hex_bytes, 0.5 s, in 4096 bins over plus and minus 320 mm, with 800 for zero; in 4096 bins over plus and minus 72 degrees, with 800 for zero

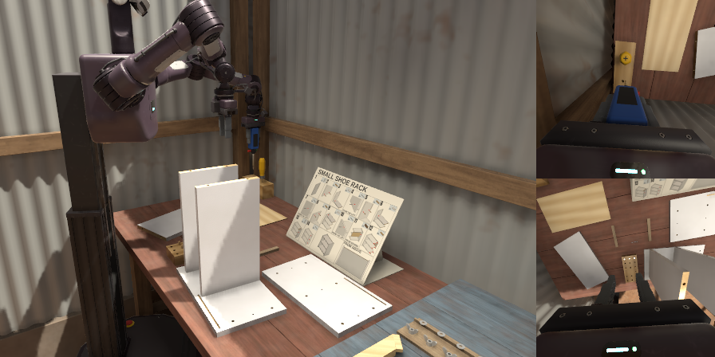R -148 284 1377, 0 100 0, 49 0 -87, 36. L -71 438 1954, 0 100 -1, -82 -1 -57, 42. Base. Camera 711, 0 31 95, 100 -1 0

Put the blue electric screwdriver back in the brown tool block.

7FF802800800800800AC87B07CB8B5800800800B5B800800800
